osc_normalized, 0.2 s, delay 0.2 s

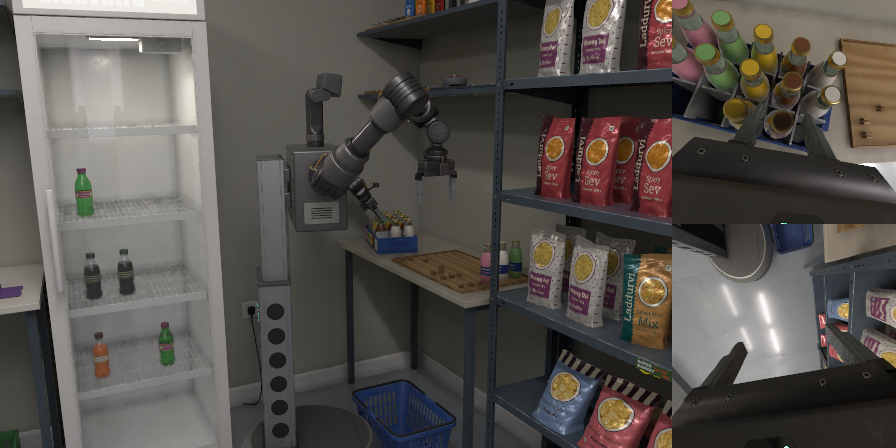R 398 -289 1203, -1 0 -100, 96 28 -1, 110. L 437 681 965, 62 5 -78, 7 -100 0, 52. Base. Camera -184 -2096 1499, 14 97 -20, 99 -15 -2

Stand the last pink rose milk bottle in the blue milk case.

[0.000, 0.000, 0.000, 0.000, 0.000, 0.000, -1.00, 0.198, -0.275, 0.098, -0.002, -0.003, -0.081, 0.06, 0.000, 0.000, 0.000]
